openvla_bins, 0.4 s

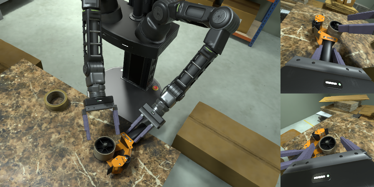R -143 159 929, 17 98 -11, -92 12 -38, 104. L -32 180 1020, -70 71 0, -67 -66 35, 40. Camera 930, 12 -63 -77

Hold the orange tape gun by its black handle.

130 147 132 128 126 125 234 128 128 128 128 128 128 1
